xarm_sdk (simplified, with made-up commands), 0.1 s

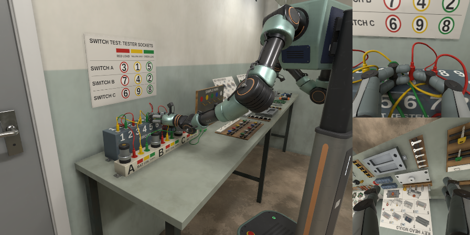R 426 -294 224, 42 -15 -89, -5 98 -19, 126, tips 0 -75 146, 12 74 147, -12 74 147. L 489 566 147, 94 35 1, 35 -94 -2, 5, tips 0 12 130, 12 -10 131, -12 -10 131. Base. Camera -403 1021 420, 80 -54 -28, -56 -83 1
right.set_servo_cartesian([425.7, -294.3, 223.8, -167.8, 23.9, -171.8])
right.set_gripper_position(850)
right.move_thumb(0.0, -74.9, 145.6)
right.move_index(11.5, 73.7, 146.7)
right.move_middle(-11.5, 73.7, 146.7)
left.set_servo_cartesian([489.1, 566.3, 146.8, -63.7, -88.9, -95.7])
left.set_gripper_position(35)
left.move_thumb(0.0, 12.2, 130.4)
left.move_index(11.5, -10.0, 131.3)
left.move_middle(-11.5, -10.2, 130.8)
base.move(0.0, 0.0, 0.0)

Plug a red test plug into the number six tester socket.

right.set_servo_cartesian([426.6, -293.4, 223.6, -167.8, 23.8, -171.8])
right.move_index(11.5, 73.6, 146.7)
right.move_middle(-11.5, 73.6, 146.7)
left.set_servo_cartesian([489.1, 566.9, 130.7, -126.2, -89.5, -32.7])
left.set_gripper_position(0)
left.move_thumb(0.0, -3.9, 118.9)
left.move_index(11.5, 3.9, 122.8)
left.move_middle(-11.5, 3.1, 122.8)
base.move(-0.1, 0.1, 0.0)
